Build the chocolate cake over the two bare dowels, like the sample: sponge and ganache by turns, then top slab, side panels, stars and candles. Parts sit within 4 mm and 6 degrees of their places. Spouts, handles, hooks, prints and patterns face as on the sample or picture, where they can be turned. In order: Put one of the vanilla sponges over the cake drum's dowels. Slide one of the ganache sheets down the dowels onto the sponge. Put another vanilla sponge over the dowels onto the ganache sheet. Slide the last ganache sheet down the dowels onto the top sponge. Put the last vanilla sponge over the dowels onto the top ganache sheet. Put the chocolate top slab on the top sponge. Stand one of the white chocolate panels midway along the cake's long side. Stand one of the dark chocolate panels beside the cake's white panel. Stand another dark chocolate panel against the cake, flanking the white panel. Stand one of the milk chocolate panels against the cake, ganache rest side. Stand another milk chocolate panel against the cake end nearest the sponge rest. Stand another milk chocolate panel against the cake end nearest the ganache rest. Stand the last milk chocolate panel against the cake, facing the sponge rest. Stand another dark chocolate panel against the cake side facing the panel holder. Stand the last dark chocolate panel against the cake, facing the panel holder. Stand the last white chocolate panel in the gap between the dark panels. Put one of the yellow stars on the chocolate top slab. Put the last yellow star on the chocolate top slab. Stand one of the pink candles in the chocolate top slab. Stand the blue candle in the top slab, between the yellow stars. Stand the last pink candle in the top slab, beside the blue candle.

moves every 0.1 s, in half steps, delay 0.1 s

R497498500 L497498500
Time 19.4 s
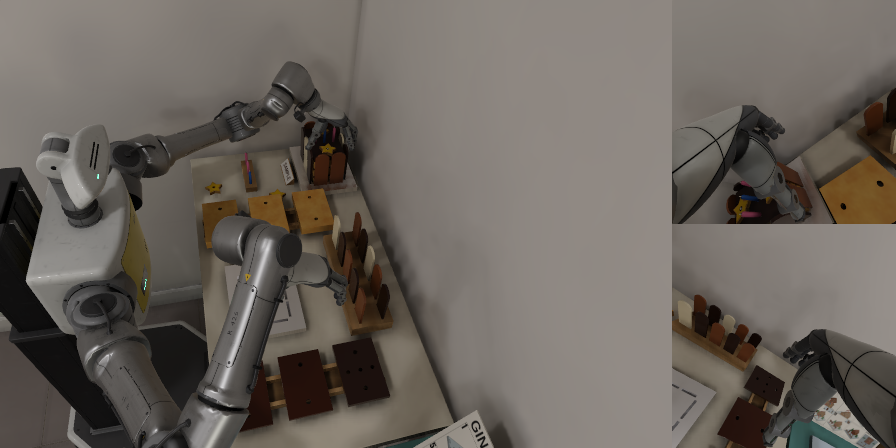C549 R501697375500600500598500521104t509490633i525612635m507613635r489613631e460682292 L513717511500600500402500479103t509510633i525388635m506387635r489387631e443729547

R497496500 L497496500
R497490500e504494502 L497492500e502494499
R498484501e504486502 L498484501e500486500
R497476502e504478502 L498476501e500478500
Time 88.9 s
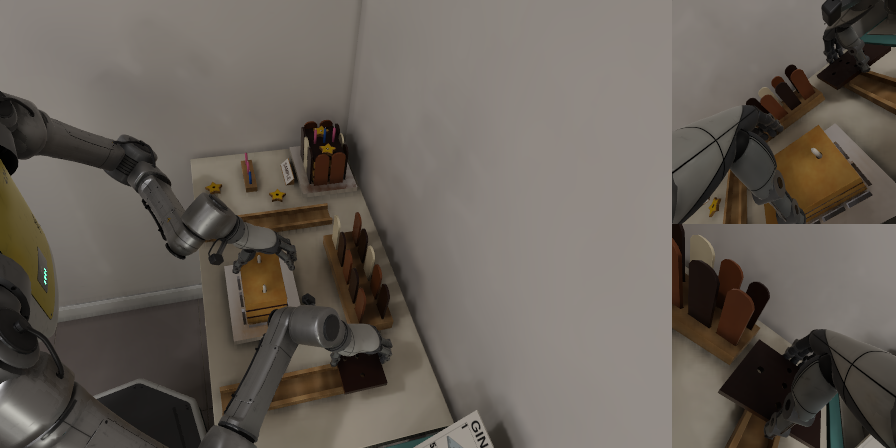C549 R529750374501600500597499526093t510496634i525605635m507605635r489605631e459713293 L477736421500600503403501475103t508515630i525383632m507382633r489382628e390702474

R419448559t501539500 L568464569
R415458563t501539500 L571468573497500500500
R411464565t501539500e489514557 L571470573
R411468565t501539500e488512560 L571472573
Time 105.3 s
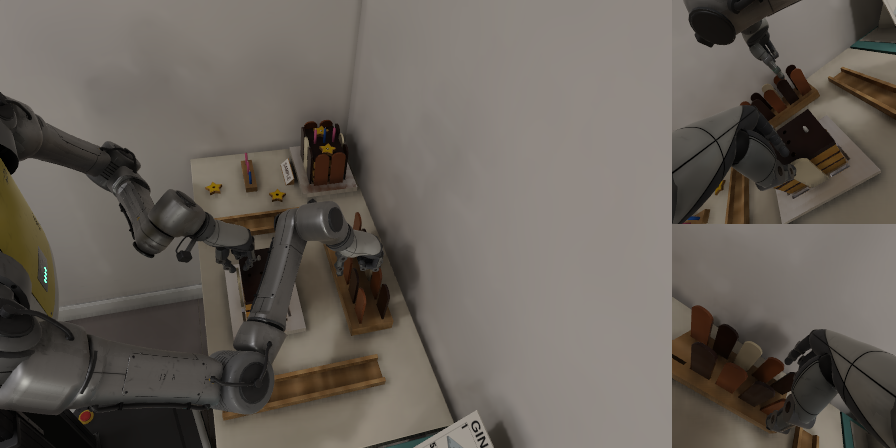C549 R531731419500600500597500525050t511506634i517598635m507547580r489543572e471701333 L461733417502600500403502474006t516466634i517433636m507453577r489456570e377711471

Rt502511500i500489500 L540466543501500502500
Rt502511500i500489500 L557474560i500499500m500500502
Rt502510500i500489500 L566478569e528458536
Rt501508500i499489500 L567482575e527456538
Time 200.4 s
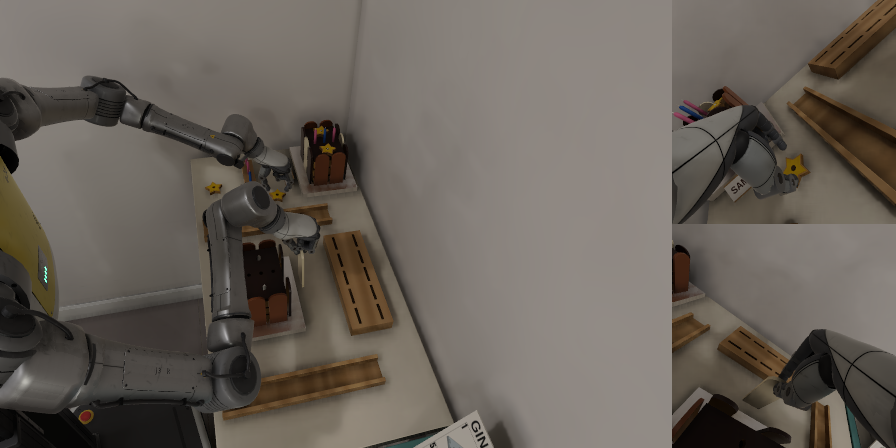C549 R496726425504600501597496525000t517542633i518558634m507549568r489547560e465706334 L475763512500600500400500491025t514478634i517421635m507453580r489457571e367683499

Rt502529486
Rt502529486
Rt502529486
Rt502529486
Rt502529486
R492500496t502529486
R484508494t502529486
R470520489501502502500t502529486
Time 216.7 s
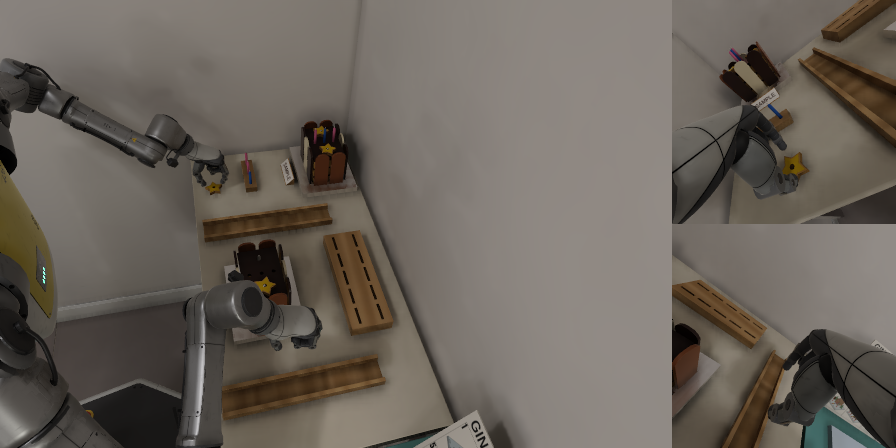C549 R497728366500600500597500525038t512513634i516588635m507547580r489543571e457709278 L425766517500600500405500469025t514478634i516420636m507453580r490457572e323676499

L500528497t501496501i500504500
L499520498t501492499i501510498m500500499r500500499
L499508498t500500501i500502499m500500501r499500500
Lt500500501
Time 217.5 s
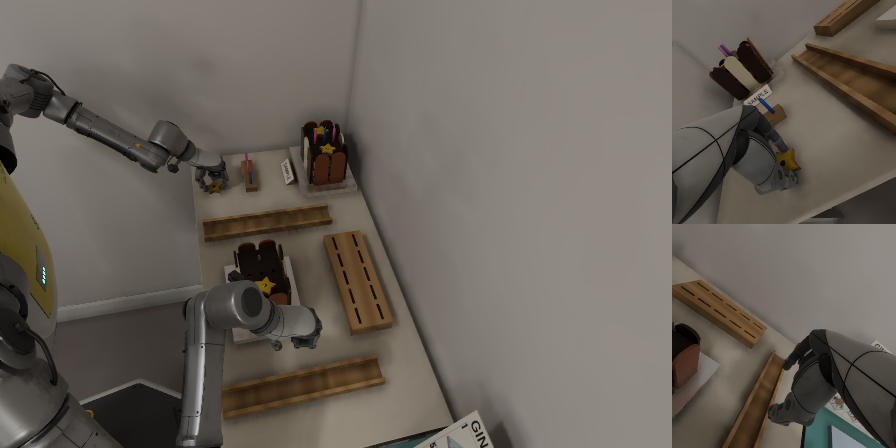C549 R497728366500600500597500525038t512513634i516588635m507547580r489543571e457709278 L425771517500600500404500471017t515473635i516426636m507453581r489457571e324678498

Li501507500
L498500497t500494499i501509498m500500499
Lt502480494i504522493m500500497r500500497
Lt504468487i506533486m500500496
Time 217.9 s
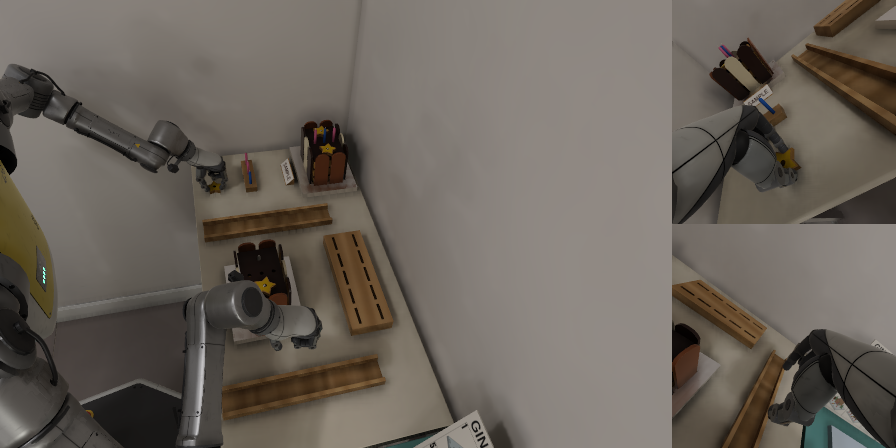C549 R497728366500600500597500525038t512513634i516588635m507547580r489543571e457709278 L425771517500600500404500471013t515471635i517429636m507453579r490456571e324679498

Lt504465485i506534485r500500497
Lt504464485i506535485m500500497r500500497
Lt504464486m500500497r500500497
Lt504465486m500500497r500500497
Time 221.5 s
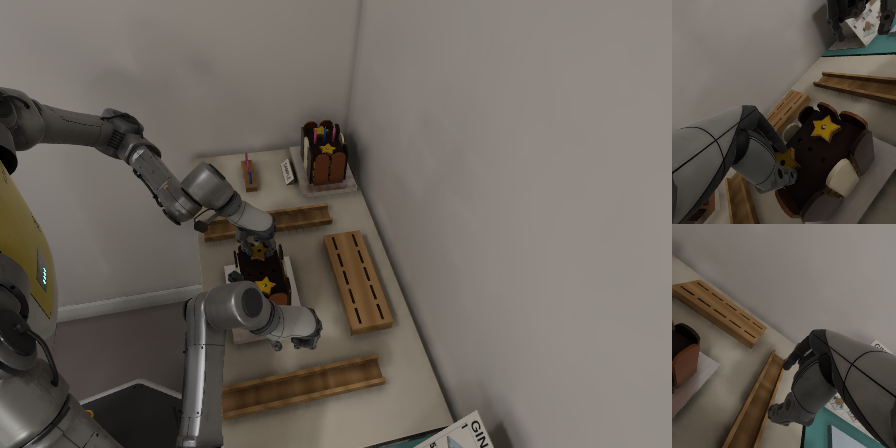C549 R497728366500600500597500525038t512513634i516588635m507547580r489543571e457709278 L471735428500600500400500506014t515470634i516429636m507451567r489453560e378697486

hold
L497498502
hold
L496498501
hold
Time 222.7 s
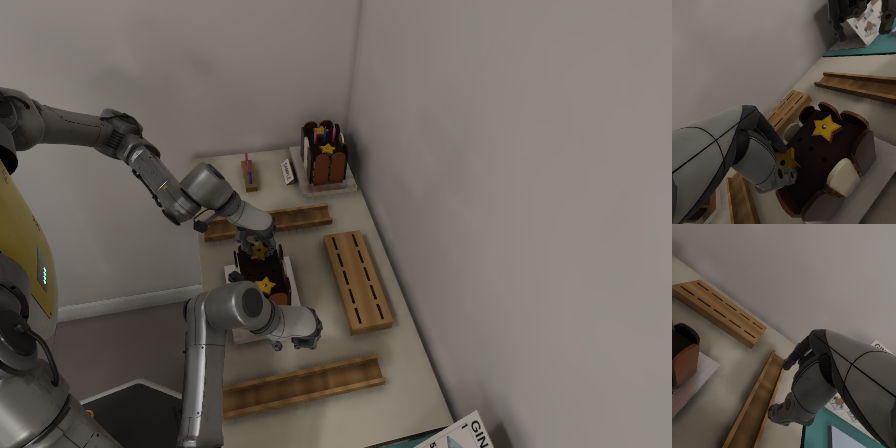C549 R497728366500600500597500525038t512513634i516588635m507547580r489543571e457709278 L470735428502600500400502504014t515470634i516429636m507451567r489453560e376698485

L495504496501494494500
L496506498
L499508498
L500512500
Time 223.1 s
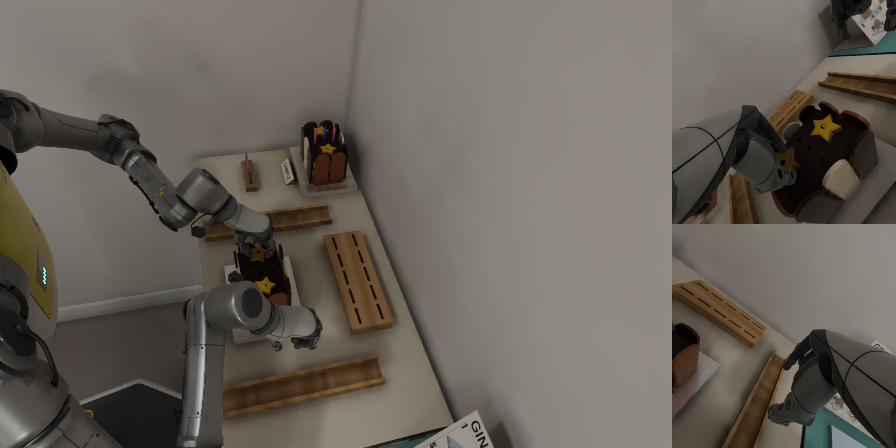C549 R497728366500600500597500525038t512513634i516588635m507547580r489543571e457709278 L470737428504600501400504502014t515470634i516429636m507451567r489453560e375700484

L498512501
L497508500
hold
hold
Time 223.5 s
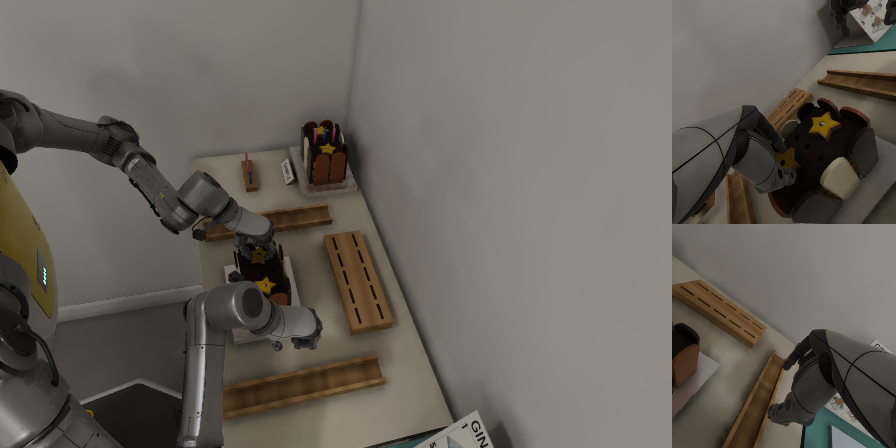C549 R497728366500600500597500525038t512513634i516588635m507547580r489543571e457709278 L470739428504600501400504502014t515470634i516429636m507451567r489453560e374701483

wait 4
L497502500
L497506500
L497508500
L497506500t502487497i502513497
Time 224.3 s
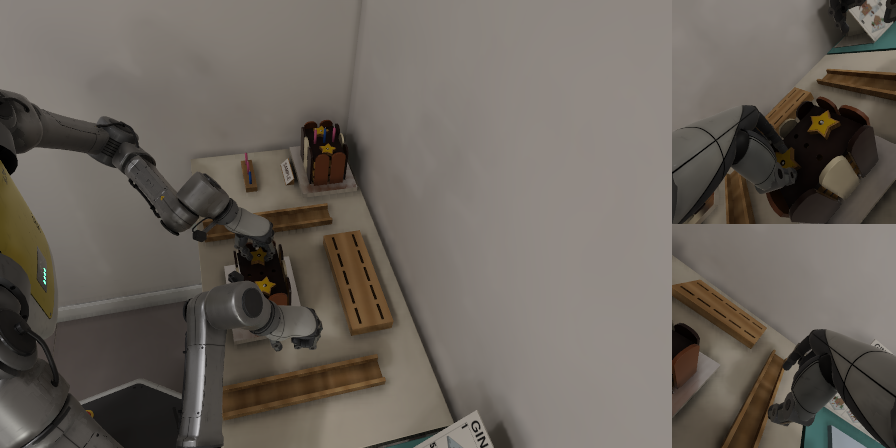C549 R497728366500600500597500525038t512513634i516588635m507547580r489543571e457709278 L470740428504600501400504502014t515470634i516429636m507451567r489453560e374702483

Lt501495499i501505499
Lt500501500i500499500
hold
Lt500502500
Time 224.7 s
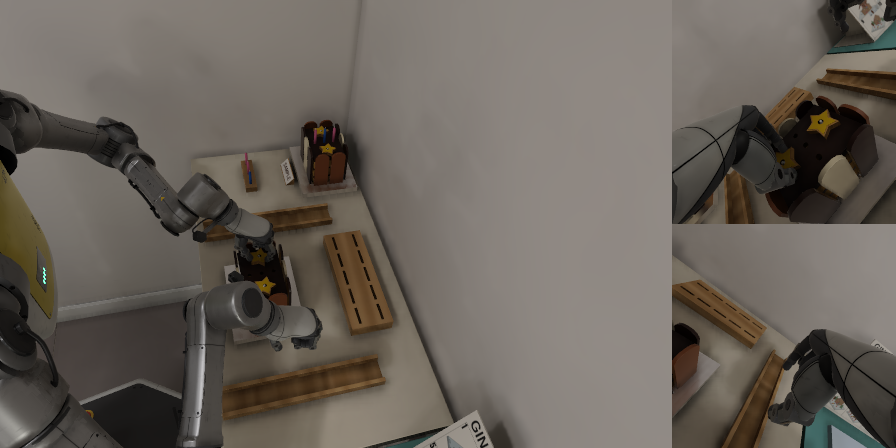C549 R497728366500600500597500525038t512513634i516588635m507547580r489543571e457709278 L470740428504600501400504502016t515471634i516426636m507451568r489453560e374702483

Li500500499
Lt499504500i500498500
Lt498508500i500494500m500501503r500502503
Lt498509500m500501506r500501505
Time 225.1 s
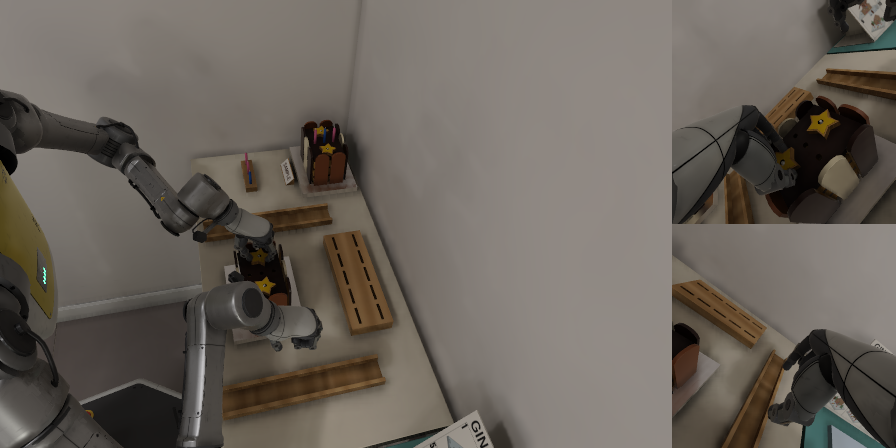C549 R497728366500600500597500525038t512513634i516588635m507547580r489543571e457709278 L470740428504600501400504502019t515473634i516424636m507451568r489453561e374702483

Lt498508501i500497500m500501506r500501506
Lt499507501m499500507r500501506
Lm499500506r500501505
Li500501500m500501505r500502504
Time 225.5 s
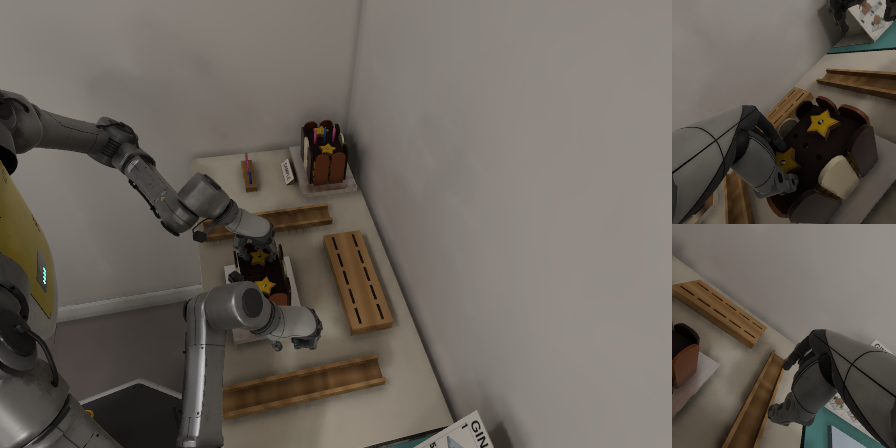C549 R497728366500600500597500525038t512513634i516588635m507547580r489543571e457709278 L470740428504600501400504502026t514479634i516421636m507452577r489455568e374702483

Lm500501503r500501503
Lt499502500
Lm500500501
Lt500501500
L497500500
L497492500
L497480500t500500501
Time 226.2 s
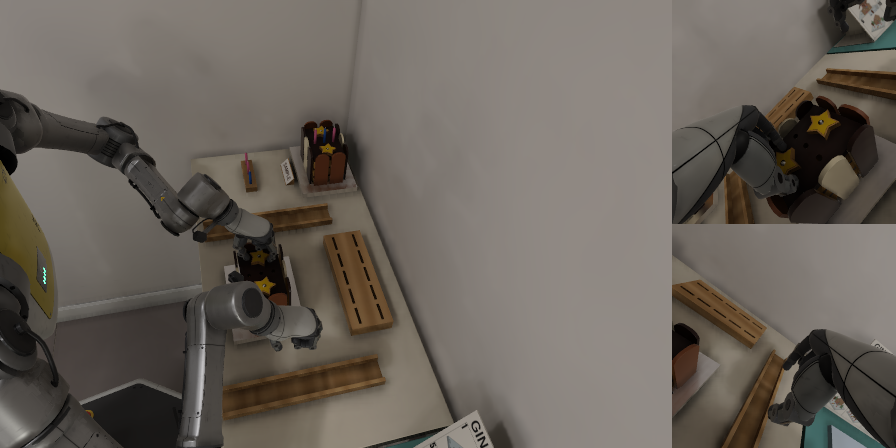C549 R497728366500600500597500525038t512513634i516588635m507547580r489543571e457709278 L470740428504600501400504502026t514479634i516421636m507453580r489456571e374702483

L497462500t500498500
L497450500
L500456500e519478513
L500470500t500499500
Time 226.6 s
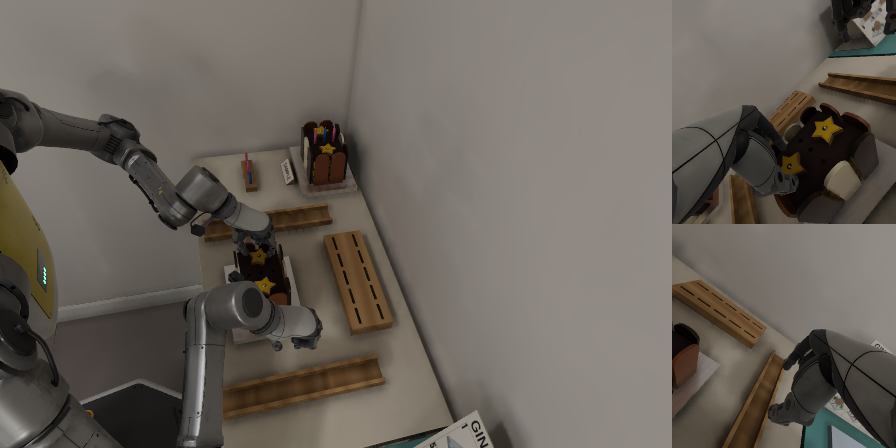C549 R497728366500600500597500525038t512513634i516588635m507547580r489543571e457709278 L470732428504600501400504502024t514478634i516421636m507453580r489456571e376698485

L497484500
hold
hold
hold
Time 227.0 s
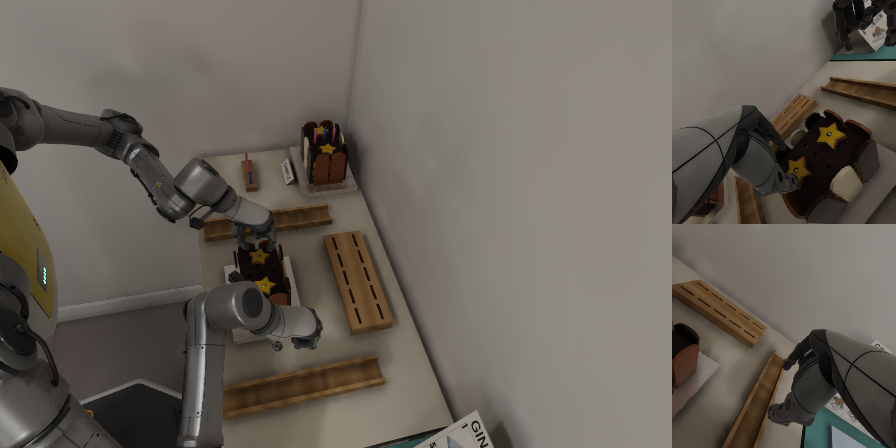C549 R497728366500600500597500525038t512513634i516588635m507547580r489543571e457709278 L470730428504600501400504502024t514477634i516421636m507453580r489456571e377697486

Lt500501500i500499500m500500501
L499498498t499508501i501490502m499499510
Lt497519501i503479501m498485537
Lt496525500i507473499m497462550
Lt496524498i507479498m500440541
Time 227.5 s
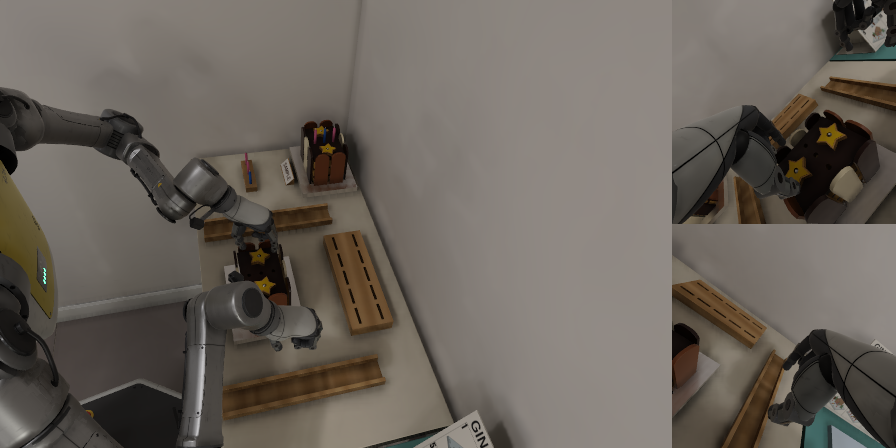C549 R497728366500600500597500525038t512513634i516588635m507547580r489543571e457709278 L470729428504600501400504502058t511495636i519401637m505440617r489456571e377697486

Lt498516497i506489498m502455518
Li503495499m502473502
Lm501488499
Lt500501500m500492501
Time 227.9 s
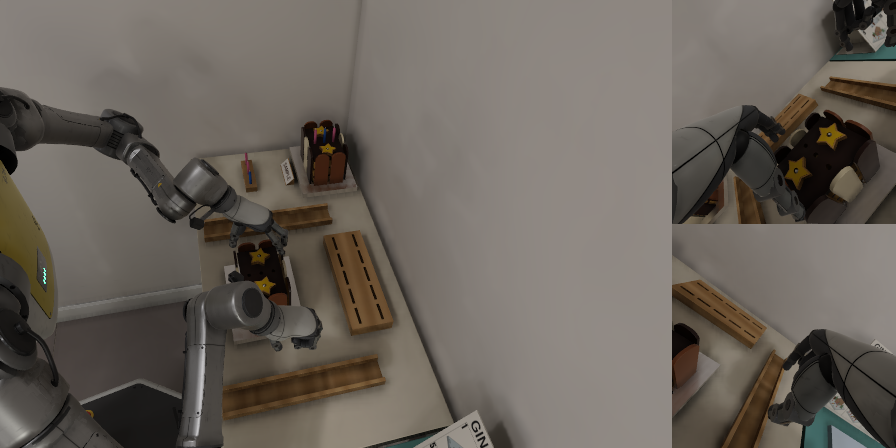C549 R497728366500600500597500525038t512513634i516588635m507547580r489543571e457709278 L470729428504600501400504502103t509510633i525388635m506391634r489456571e377697486

Lm500496501
hold
L497500507t501493501i500503501m500505500
L495502518t502490501i500507501m500509500
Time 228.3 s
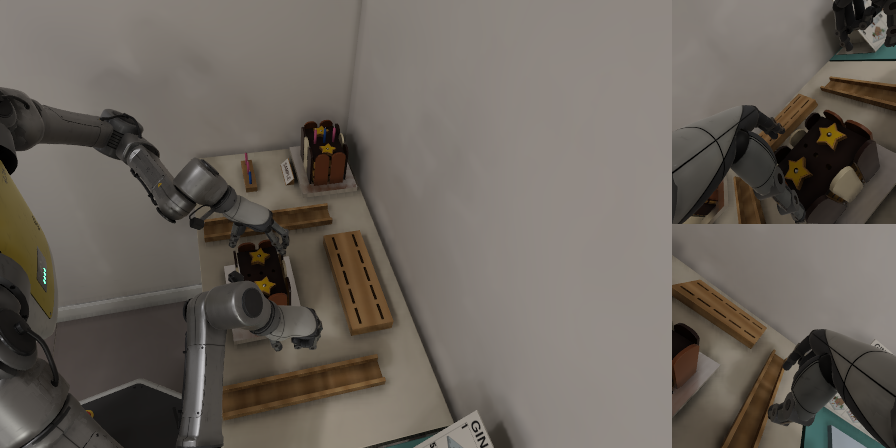C549 R497728366500600500597500525038t512513634i516588635m507547580r489543571e457709278 L470730429504600501400504502103t509509633i525388635m506388636r489456571e377697486

L490504541t502488501i500510501m500511500
L486506566500498500500t502490500i500510500m500511500
L482510589t502490500i501509499m500511500
L479514603t502490500i501508499m500511500
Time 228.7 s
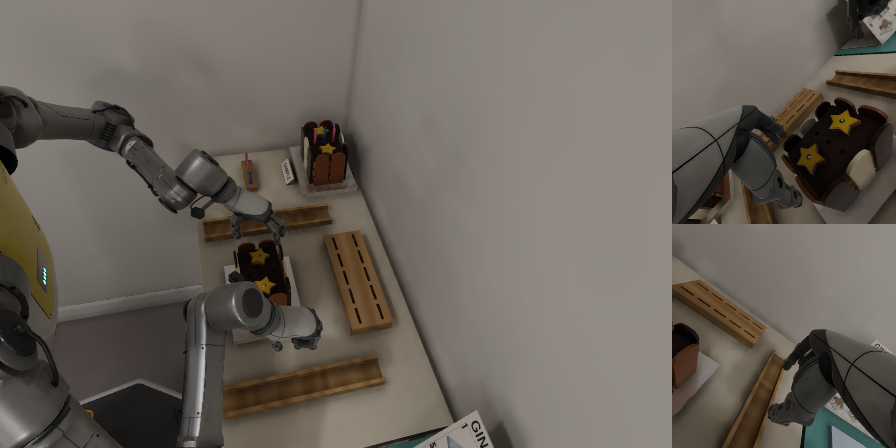C549 R497728366500600500597500525038t512513634i516588635m507547580r489543571e457709278 L468731441504600501400504501076t511494634i525402636m506403636r489456571e368693492

L478514608501500502500t502490500i500509500m500511500
L478516608500500503500t502490500i500510500m500511500e447446542
L480516607t502491500i500511500m500511500e452446536
L479516605t501491500i500511500m500511500e455450529
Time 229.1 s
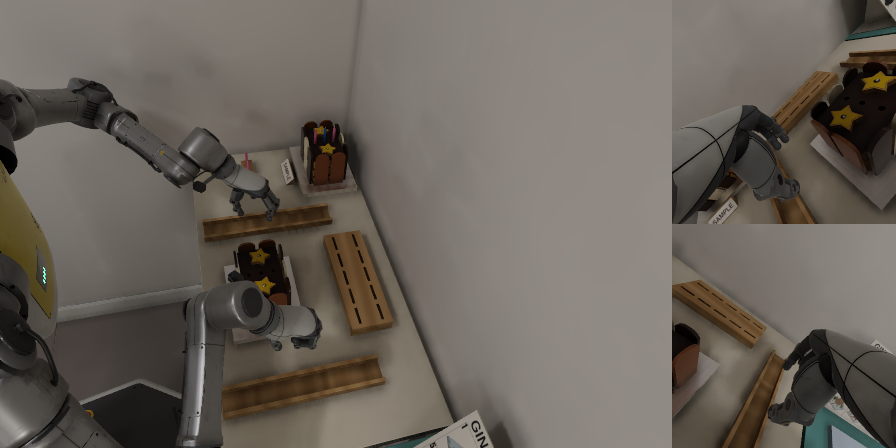C549 R497728366500600500597500525038t512513634i516588635m507547580r489543571e457709278 L464735465502600500400502501050t513482634i526414636m506417636r489456571e356682501

L479516605t501491500i500511500m500511500
L479514605501500502500t501491500i500511500m500505500
L479514605t501496500i500506500m500506500
L479514605t500497500i500505500
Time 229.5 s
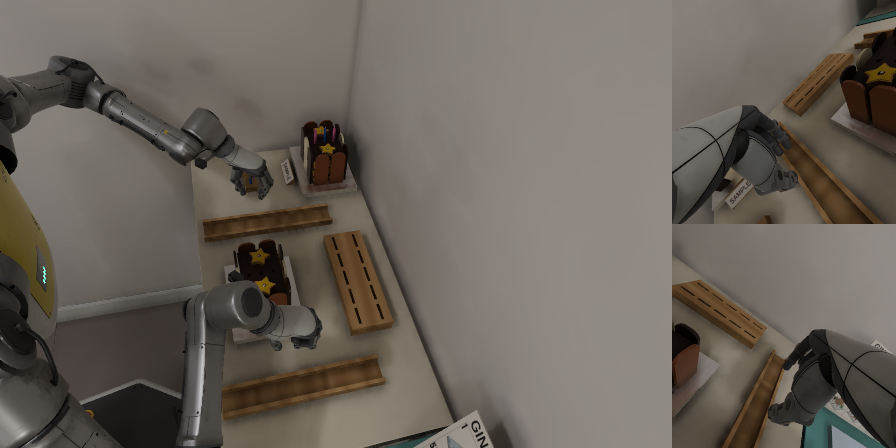C549 R497728366500600500597500525038t512513634i516588635m507547580r489543571e457709278 L459739488501600501400501502029t515472634i526427636m506426636r489456571e348672505

L477516607500498500500t500500499i500501500m500501500
L477516607t501492498i499505499m500503498r500500499
L476518605501500502500t500499500i500501500m501500500r500501500
L475518603i500502500m500501500
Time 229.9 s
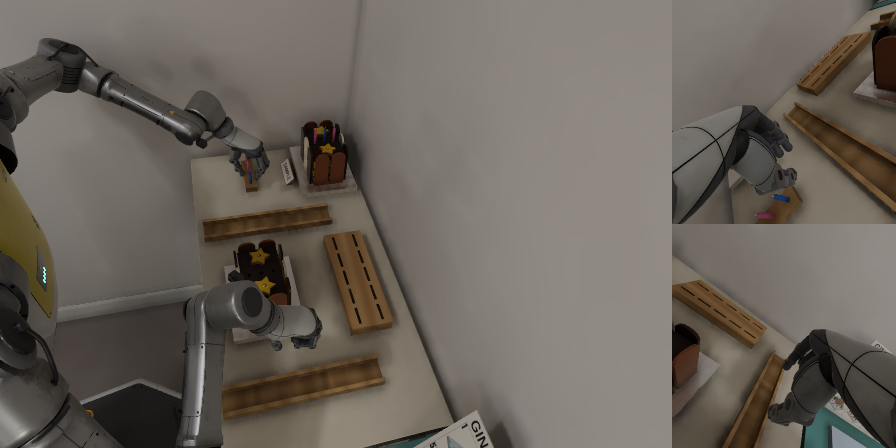C549 R497728366500600500597500525038t512513634i516588635m507547580r489543571e457709278 L454743511501600500400501501021t516468633i525431635m507430635r489456571e346663508

L476518598501500502500t500494499i500504499m500504499r500500499
L477518592501498502500t500500501i500499500m499500500r500499500
L481514574m500499500
L487510548r500500501
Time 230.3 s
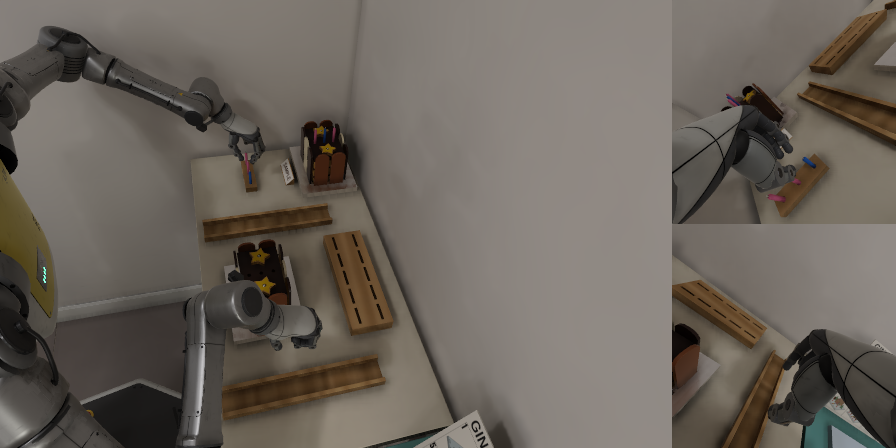C549 R497728366500600500597500525038t512513634i516588635m507547580r489543571e457709278 L450747531500600500400500501022t515468634i525430635m506430635r489456571e348659510

L492504523t500501500
hold
L499496498
hold
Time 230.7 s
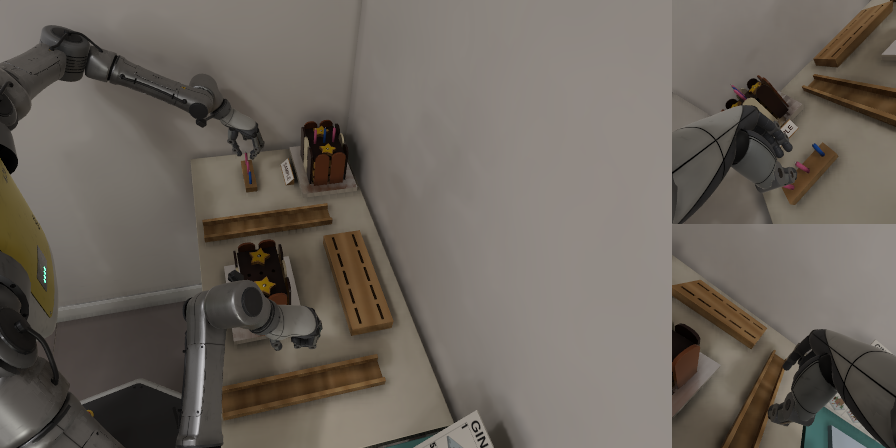C549 R497728366500600500597500525038t512513634i516588635m507547580r489543571e457709278 L449748534500600500400500501023t515469634i526429635m507430635r489456571e349659510

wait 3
L501496494
L500496493
hold
hold
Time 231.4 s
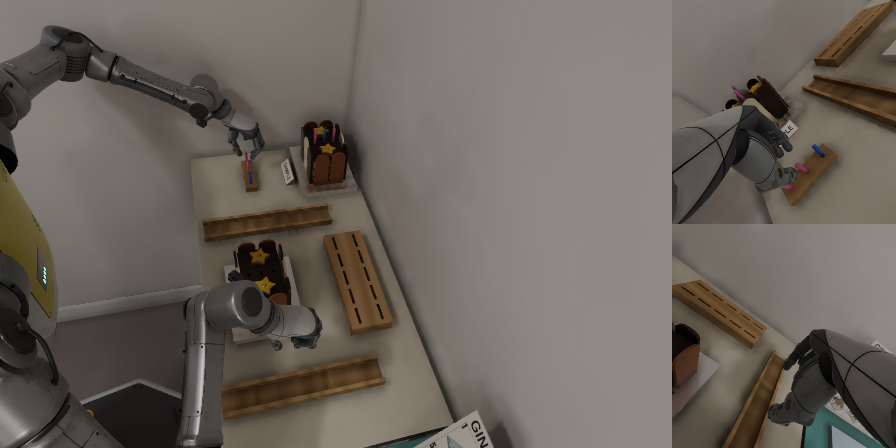C549 R497728366500600500597500525038t512513634i516588635m507547580r489543571e457709278 L449748534500600500400500500023t515469634i526429635m507430635r489456571e349659510

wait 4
L500508497
L500520497
L500534497
L499540498500500500500t500498500i500502500m500501500
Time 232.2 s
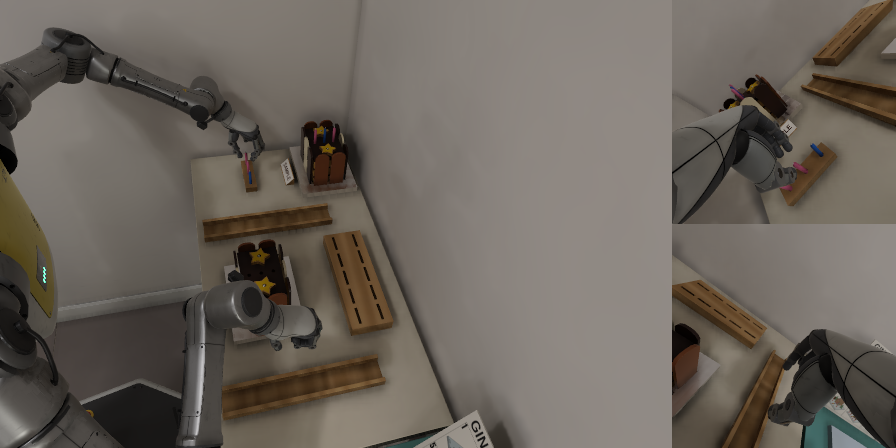C549 R497728366500600500597500525038t512513634i516588635m507547580r489543571e457709278 L449751534500600500400500501023t515469634i526429635m507430635r489456571e351662509

L500536497t501495500i500505500m500504500
L499526498
L498512497i500501500m500501500
Lt500495498i500502499m500502499r500500498
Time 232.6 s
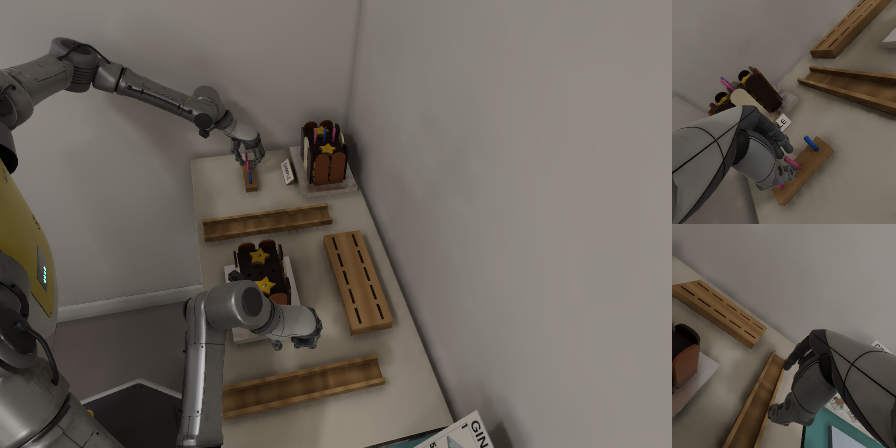C549 R497728366500600500597500525038t512513634i516588635m507547580r489543571e457709278 L450759534500600500400500501015t516465634i526434635m507433635r489456571e353666508

Lt500500499i500501500m500499500r501500500
L498498497t500497499i500503499m500502499r500500499
Lt499503501i500500501m500500501r500500501
Lt500499501i500503500m500503501
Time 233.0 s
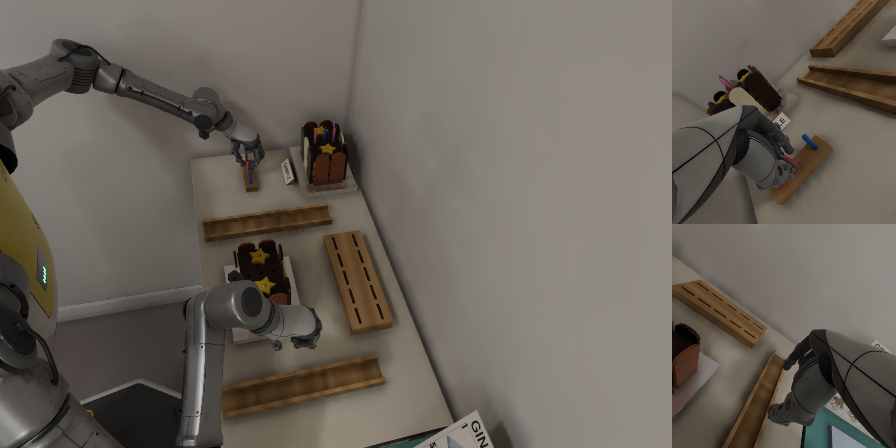C549 R497728366500600500597500525038t512513634i516588635m507547580r489543571e457709278 L449759534500600500400500501011t516463633i526435635m507434634r489457570e352666508

Lt500499501i500503500m500503501
Lt500497501i500505500m500505500
Lt501496500i500504500m500505500
Lt501495500i500504500m500505500
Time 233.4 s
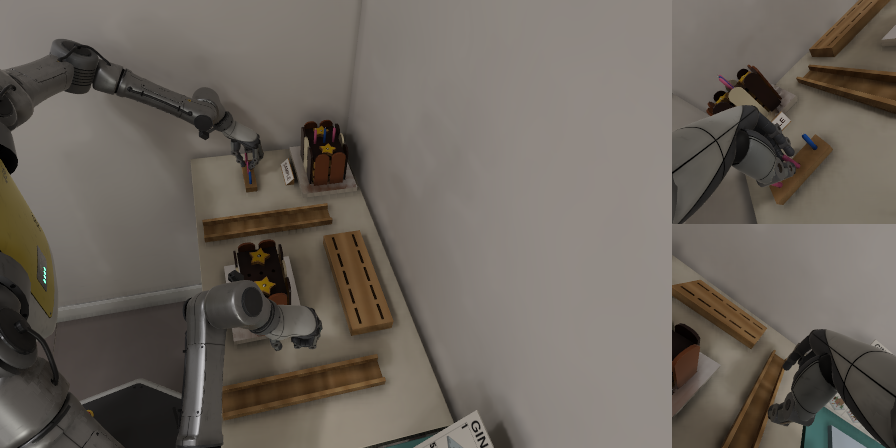C549 R497728366500600500597500525038t512513634i516588635m507547580r489543571e457709278 L449759534500600500400500501005t517461635i526440635m507439635r489456571e352666508

Lt501495500i500505500m500505500
Lt501496500i500505500m500505500
Lt500497499i499501499m500501499
Lt500495498i499501499m500501498r500500497
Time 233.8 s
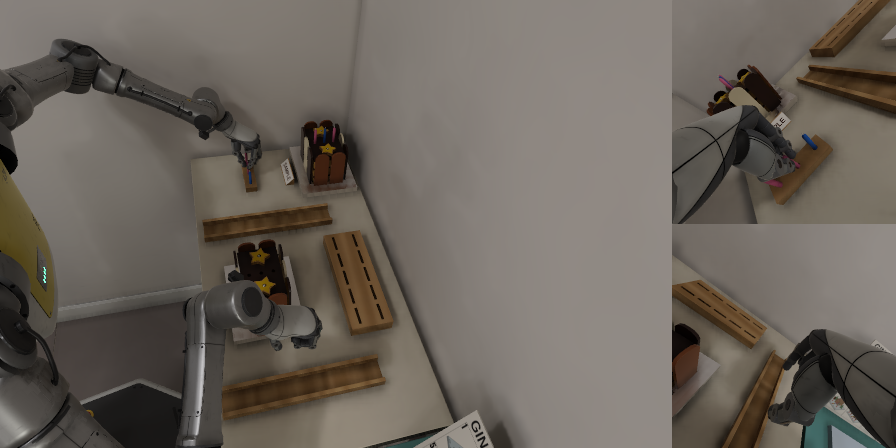C549 R497728366500600500597500525038t512513634i516588635m507547580r489543571e457709278 L449759534500600500400500501000t517458635i526443636m507442636r489456571e352666508

Lt501494498i499502499m500504498
Lt501494498i500504499r500500497
L499494496r500500497
L499484496e506486505
